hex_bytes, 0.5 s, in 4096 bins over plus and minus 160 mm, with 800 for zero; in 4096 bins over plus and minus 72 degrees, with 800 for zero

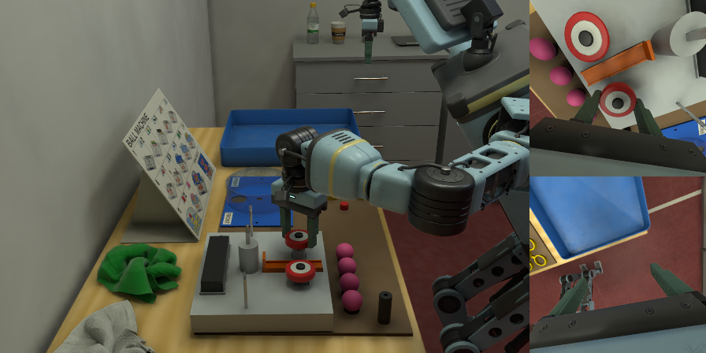R 324 434 1832, 0 100 0, 16 0 99, 110. L 55 629 1034, 0 100 0, -78 0 63, 57. Base. Camera 728, -1 42 91, 100 3 0

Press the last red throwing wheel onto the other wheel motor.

8008008008008008000007FF8008AA8008008008E1800800800
